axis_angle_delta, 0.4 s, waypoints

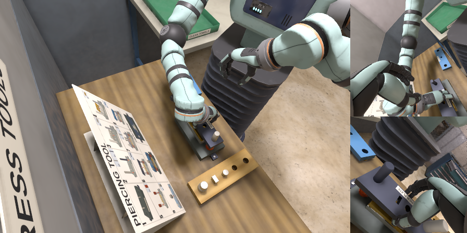R 393 7 96, 0 0 -100, -91 41 0, 53, tips 13 6 105, 21 71 105, 5 72 106. L 379 35 341, 1 0 -100, 9 100 0, 27, tips 13 -19 104, 20 -59 105, 5 -59 105. Base. Camera 793 112 741, -47 -26 -85, -60 80 9

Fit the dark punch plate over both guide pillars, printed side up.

right position: -0.1 -0.2 2.6; rotation: -0.82 -0.57 -0.07 0.1; gripper: 7.1; thumb: 0.0 -0.8 -0.1; index: 0.0 0.8 0.0; middle: 0.0 0.8 0.0
left position: 0.0 0.1 0.0; gripper: 2.3; thumb: 0.0 -0.3 -0.1; index: -0.1 0.3 0.0; middle: 0.0 0.2 -0.1
base: 0.0 0.0 0.0
